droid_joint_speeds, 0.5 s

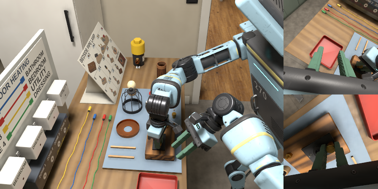R joints 91 3 -69 70 65 -102 94, 535 10 84, 0 0 -100, 54 84 0, 19. L joints 108 45 -79 129 -130 95 84, 507 177 239, 70 6 -71, 8 -100 0, 35. Torso joints 462. Base. Camera 680 700 927, -10 -76 -64, -99 16 -4

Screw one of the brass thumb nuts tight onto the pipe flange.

[-0.07, -0.03, 0.12, 0.00, -0.11, -0.07, 0.83, 0.91, 0.00, 0.00, 0.00, 0.00, 0.00, 0.00, 0.00, 0.68, 0.000, 0.000, 0.000, 0.000]
